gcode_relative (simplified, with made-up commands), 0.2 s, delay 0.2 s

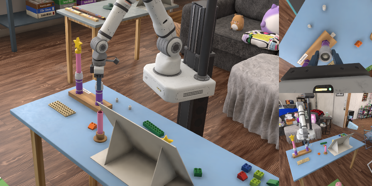R 494 53 135, 0 -1 -100, 39 92 -1, 43. Camera 1112 1711 1035, -40 -79 -47, -90 44 5

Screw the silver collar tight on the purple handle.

G91 G1 X0.7 Y0.3 Z-0.1 A0.2 B-0.1 C-23.5 S38.8
